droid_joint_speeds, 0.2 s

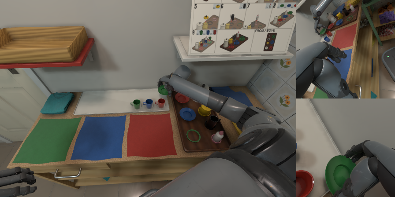R joints 11 57 -21 95 41 -52 20, 599 -418 74, 1 -8 -100, 100 6 0, 88, tips 17 -6 123, 28 98 125, 6 98 124, -13 42 57. L joints -21 54 27 125 -82 95 117, 312 280 238, 0 0 -100, -17 99 0, 96, tips 17 13 122, 29 -106 123, 6 -107 125, -18 -107 121. Torso joints 666. Base. Head -28 48. Camera 120 -37 659, 59 -31 -74, -47 -88 0

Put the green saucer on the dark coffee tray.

[-0.23, -0.01, 0.18, 0.25, -0.44, -0.33, 0.71, 0.24, 0.000, 0.000, 0.000, 0.000, 0.000, 0.000, 0.000, 0.000, 0.000, 0.000, 0.000, 0.000, 0.00, 0.00, 0.00, 0.00, 0.00, 0.00, 0.00, 0.00, 0.000, 0.000, 0.000, 0.000, 0.000, 0.000, 0.000, 0.000, 0.000, 0.000, 0.000, 0.000, 0.000, 0.000, 0.000, 0.00, 0.00, 0.00]
